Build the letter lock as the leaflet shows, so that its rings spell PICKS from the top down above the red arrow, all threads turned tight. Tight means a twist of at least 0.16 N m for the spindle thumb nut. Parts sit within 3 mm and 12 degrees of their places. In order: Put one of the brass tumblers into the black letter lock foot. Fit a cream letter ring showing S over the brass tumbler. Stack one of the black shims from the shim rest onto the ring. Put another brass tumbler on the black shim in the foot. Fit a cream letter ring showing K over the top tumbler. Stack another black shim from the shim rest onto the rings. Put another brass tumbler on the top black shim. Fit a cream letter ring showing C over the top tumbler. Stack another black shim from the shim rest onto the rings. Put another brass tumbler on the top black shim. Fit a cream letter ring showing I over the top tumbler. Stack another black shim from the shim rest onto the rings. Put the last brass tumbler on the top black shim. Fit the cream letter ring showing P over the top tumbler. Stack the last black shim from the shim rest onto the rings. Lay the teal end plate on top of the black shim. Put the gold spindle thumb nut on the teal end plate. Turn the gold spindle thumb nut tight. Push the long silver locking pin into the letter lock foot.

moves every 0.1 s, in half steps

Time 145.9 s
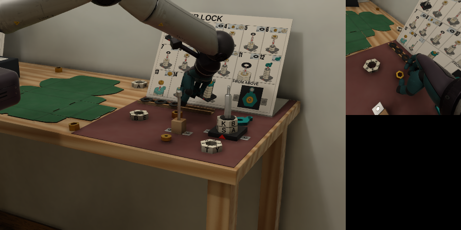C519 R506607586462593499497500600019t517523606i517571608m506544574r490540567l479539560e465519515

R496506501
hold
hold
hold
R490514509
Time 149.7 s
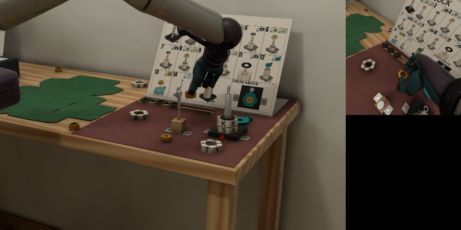C519 R515595577463593505513500599012t518528607i518565608m506545563r490543556l478542551e462512510

R575416414500536500500
R578422411500538500500
R575432412500536500500
R572446415500534500500
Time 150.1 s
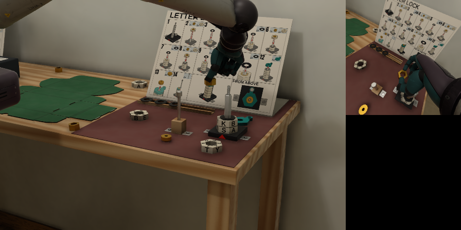C519 R528583564465593512533500595012t518528607i518565608m506545563r490543556l478542551e460509504

R559464429500528500500
R544488448500522500500
R526502467500514500500
hold
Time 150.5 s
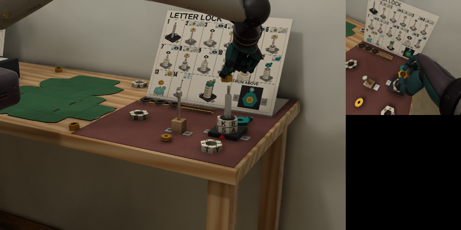C519 R536580554466593517545500589012t518528607i518565608m506545563r490543556l478542551e460511502

hold
hold
hold
R499514497498500499500
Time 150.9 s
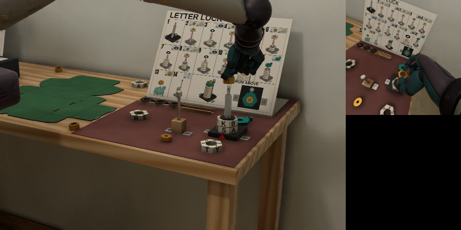C519 R537580553467593517546500589012t518528607i518565608m506545563r490543556l478542551e460511502

R499528497
R499540497
R498540499499500497500
R498540499
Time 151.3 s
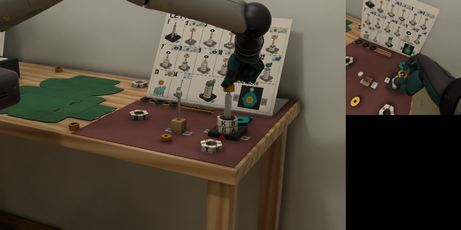C519 R537586553467593516546501589012t518528607i518565608m506545563r490543556l478542551e461513502

R498538499
R498544499
R498552499
R498558499
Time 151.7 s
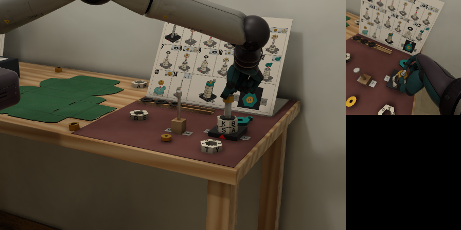C519 R537593553467593516546501589012t518528607i519565608m506545563r490543556l478542551e462517502

R498558499
R498552499
R498542499t500507496i501492496
R498526499t500503499i500497499
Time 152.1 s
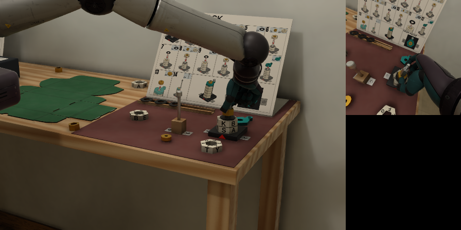C519 R537602553467593516546501589012t518528607i518565608m506545563r490543556l478542551e464521502

Rt500499500i500501500
R498502499500500500500t500496501i500503500
R496500499t500494500i500506500
Rt499496500i499506500m500499505r500498504l501498503
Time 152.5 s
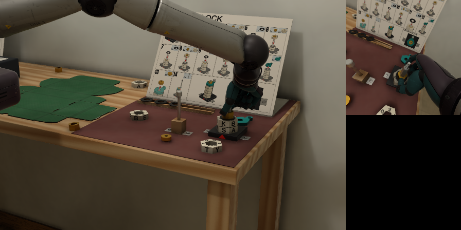C519 R537603553467593516546501589019t518523607i518569608m506545563r490543556l478542551e464523502

Rt499499499m500499506r500499504l500499503
Ri499501499m500500506r500498507l501498505
Rm500500506r500500504l500499503
Rm500500505r500500503
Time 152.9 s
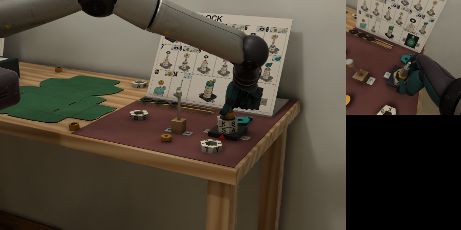C519 R537603553467593516546501589020t517523607i517571608m506544571r490541563l478540556e464522502

Rr500500502l500500502
Rm500500502r500500502
Rr500500502
Rl501500501
Rr500499501l501500501
R498496499
R498482499l500500501
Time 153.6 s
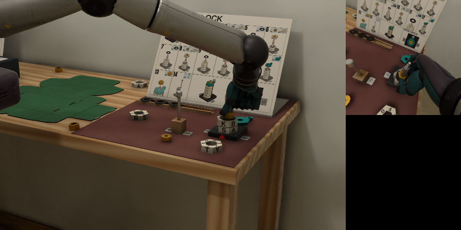C519 R537603553467593516546501589020t517523607i517571607m506544574r490540566l479539559e464522502

R498464499
R497438501
R498414499t499495500i499506500
R496390494t498490504i498510504
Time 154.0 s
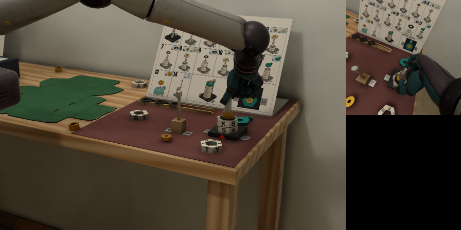C519 R537593553467593516546501589024t517520607i517575608m506544574r490540566l478539559e463518502

R491382484e477442488
R474410453
R461454418
R450506395502500501500
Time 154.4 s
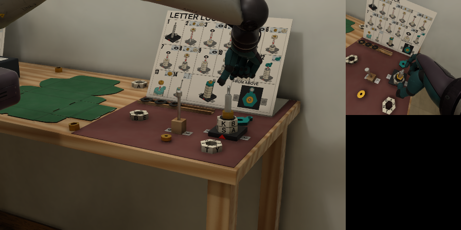C519 R534581546468593516546501589035t515513610i515581611m506544574r490540566l478539559e458509498

R449544391
R454578403
R461600418502500501500
R470610441
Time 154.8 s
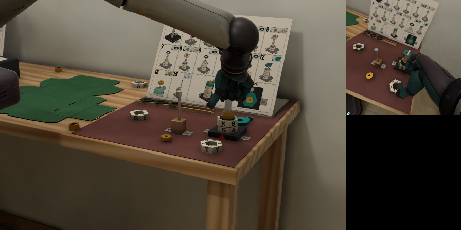C519 R527592531467593517546500589035t515513611i515581611m506544574r490540566l478539559e454509487

R479606459
R486590478
R491570488
R495542496
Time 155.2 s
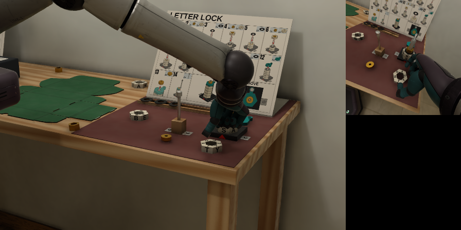C519 R525607527467593517546500589035t515513611i515581611m506544574r490540566l478539559e455517483

hold
hold
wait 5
R499500502
hold
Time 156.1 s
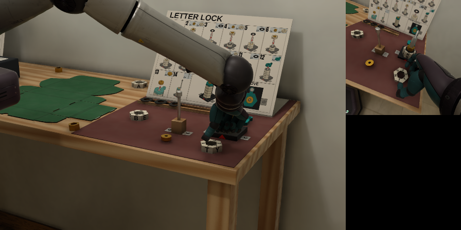C519 R525608527467593517546500589035t515513611i515581611m506544574r490540566l478539559e455518483

hold
hold
hold
R497512509
R496526518
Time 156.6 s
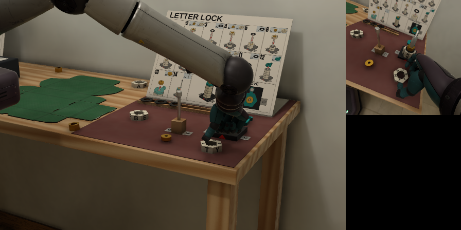C519 R525609527467593517546500589035t515513611i515581611m506544574r490540566l478539559e456519483

R496536518
R496536511
R497528503
R497520501500500500500
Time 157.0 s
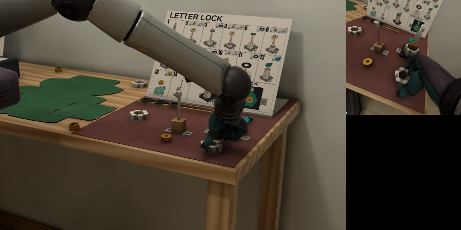C519 R525615529467593517546500589035t515513611i515581611m506544574r490540566l478539559e457522484

hold
hold
hold
Rt501505496i501495496
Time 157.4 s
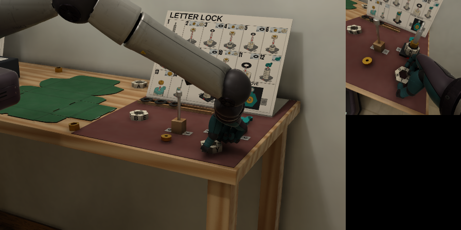C519 R525616529467593517546500589034t515513610i515581611m506544574r490540566l478539559e457523484

hold
Ri501496497
Rt500502500i500498500
Rt499502500i500498500m500500498r500500499l501500499
Rt500505499i501495499r500500498l501500498
Rm500500497
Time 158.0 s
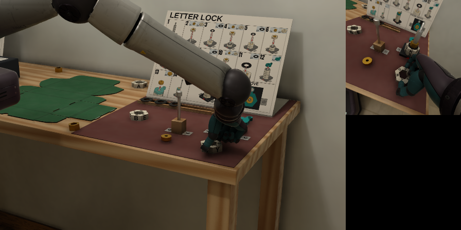C519 R524616529467593517546500589028t516518607i516576608m506544572r490540564l479539558e457523484

Rr500501498l500500498
hold
Rm500500499r500501498
hold
R498498499m500500499l500500499
R498492499m500500499
R497480501m500500499r500500499
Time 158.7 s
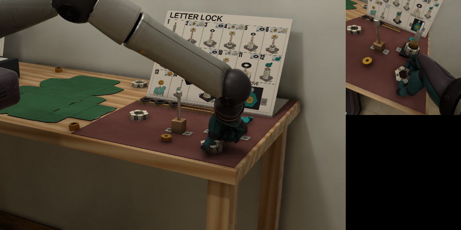C519 R525615529467593517546500589027t516518607i517576608m506544570r490541562l478540556e457523484

R499458504500508500500t501505499i500495499m500500499
R502438507500516500500i500494498m500500498r500500498l501501499
R505422510500528500500t500507498m500500498l501501498
R504416512500538500500i501493498m500500497r500501498
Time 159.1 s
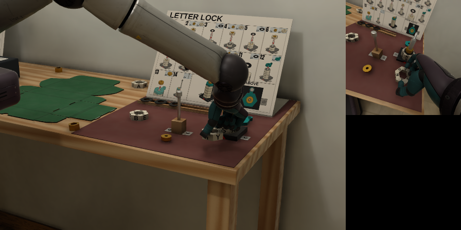C519 R525606530469593520554500584027t517518607i516576608m506544567r490541560l479540554e455516483

R505420517500546500500t500508498i501492498r500501498l500501498
R506428519500550500500t500508498i501491497m500501497r500501498
R506438519500552500500
R507446517500552500500t500509498i501490497m500501498r500501498l500500498
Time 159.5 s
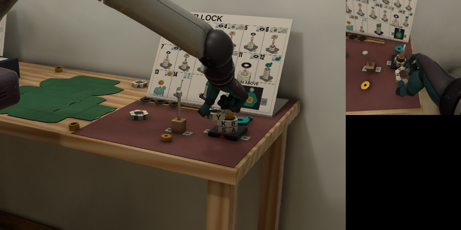C519 R527595533475593528575500567028t517518607i516576608m506545564r490542558l478541553e449503483

R507450517500552500500
R506454519500550500500
R506458519500550500500
R505460521500550500500
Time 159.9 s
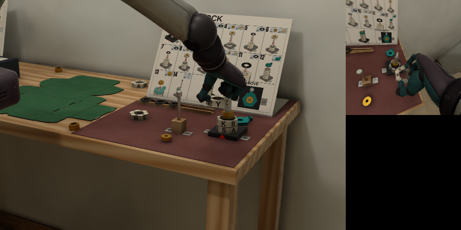C519 R528588536483593534590500544028t517518607i516576608m506545563r490543557l478541551e443493487

R506464519501552498500
R506464519501552498500
R506468519500552500500
R505468521498550499500
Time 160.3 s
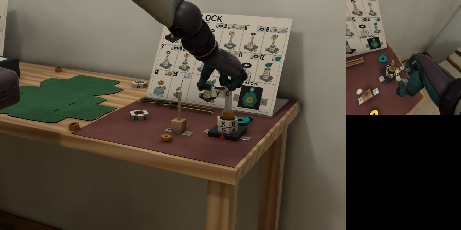C519 R530583540493593537599500517028t517518607i516576608m506545563r490543557l478541551e439484494

R505472521498550499500
R505472521498552499500
R505474521500552500500
R507476522500552500500
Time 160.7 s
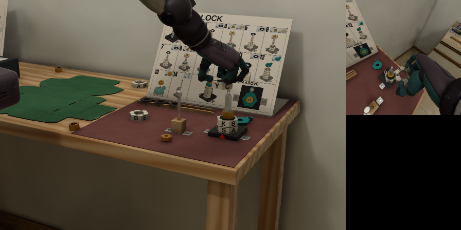C519 R532579543503593537599501489028t517518607i516576608m506545563r490543557l478541551e436476510

R507476522501552498500
R505478521498550499500
R505478521498550499500
R507480522498552499500
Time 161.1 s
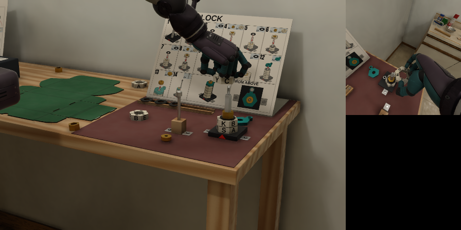C519 R533577546513593535593501462028t517518607i516576608m506545563r490543557l478541551e433473533

R507482522499552497500
R507484524499552497500
R507486524499552497500
R507490524499552497500
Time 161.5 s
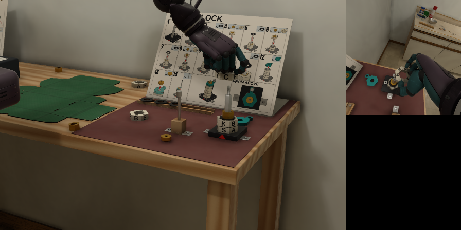C519 R535576549522593530578501438028t517518607i516576608m506545563r490543557l478541551e428479560

R508496524499552497500
R508508524499550497500
R508538520499544497500
R505572515498534499500
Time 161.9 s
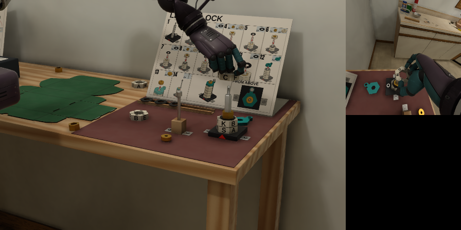C519 R537578553530593522560500420028t517518607i516576608m506545563r490543557l478541551e424494582

R502596507500522500500
R499602502
R499582497507504505500
R500556494514502509500
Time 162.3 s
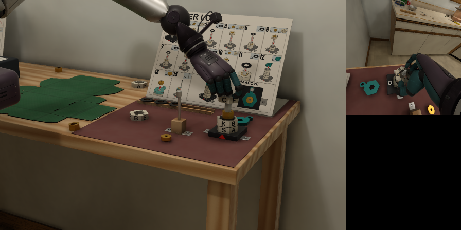C519 R537593554530593521554502416028t517518607i516576608m506545563r490543557l478541551e427507588

R503534492521500514500
R503524492523500514500
R502514494518500510500
hold
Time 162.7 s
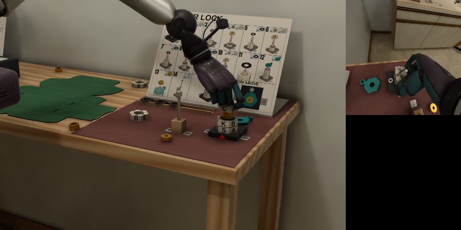C519 R537597553524592531553514417028t517518607i516576608m506545563r490543557l478541551e434503581

R498500499
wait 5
R499498497
hold
hold
R499504496499500496500
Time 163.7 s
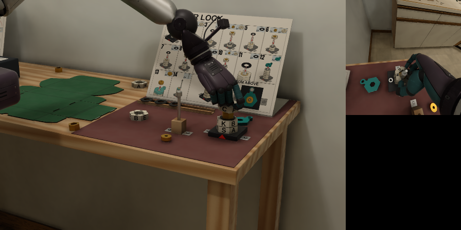C519 R537597553524592532553515417028t517518607i516576608m506545563r490543557l478541551e434503580

R500508494498500493500
R500512494
R499510496
R496506499
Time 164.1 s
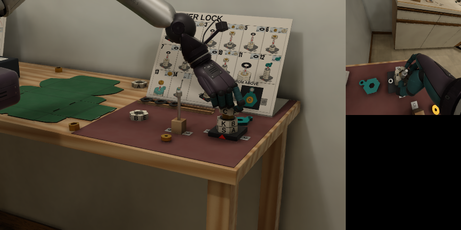C519 R538599552526591531554513417028t517518607i516576608m506545563r490543557l478541551e435503580

R496502501
R495500502
R494500504
R494500504499500497500
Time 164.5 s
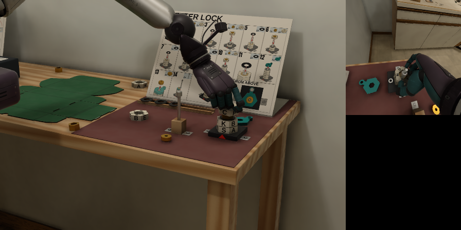C519 R538599553527591531554513417028t517518607i516576608m506545563r490543557l478541551e434504580

R495500502497500497500
R497500501492500493500
R497500501486498491500
R495502502482498490500
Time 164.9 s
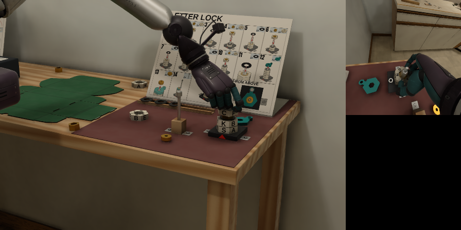C519 R537600553529592528554509416028t517518607i516576608m506545563r490543557l478541551e433506583

R495502502482500490500t499508498i501491497m500500499r499500499l500501500
R497502503486500491500
R498502499490500492500
R499502497
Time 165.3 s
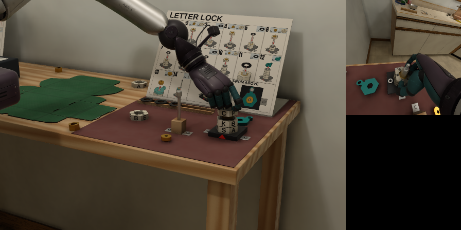C519 R537600553533592520555499416028t516518607i516576608m506545562r489543556l478542551e429511589

R499502497497500497500
hold
hold
hold
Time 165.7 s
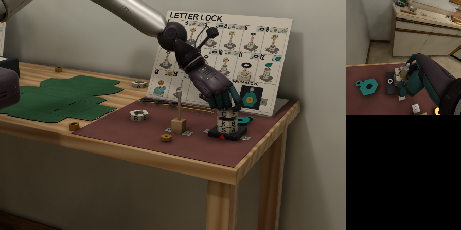C519 R537601553534592519555497416028t516518607i516576608m506545562r489543556l478542551e429513590

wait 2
R499504497
R499508497
R499512497
R499510497t500504499i501495498
